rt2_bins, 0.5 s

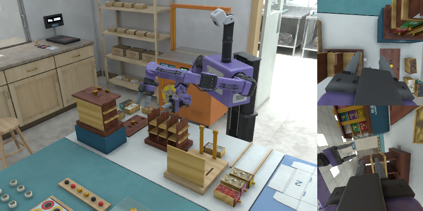R 481 -26 142, 93 36 0, 0 -1 -100, 28. L 643 39 249, 41 15 -90, 36 -93 1, 58. Base. Camera 1121 1538 1009, -32 -84 -44, -93 38 -3

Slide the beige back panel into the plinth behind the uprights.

0 128 126 133 84 107 175 0 128 195 129 114 137 190 185 128 128 128
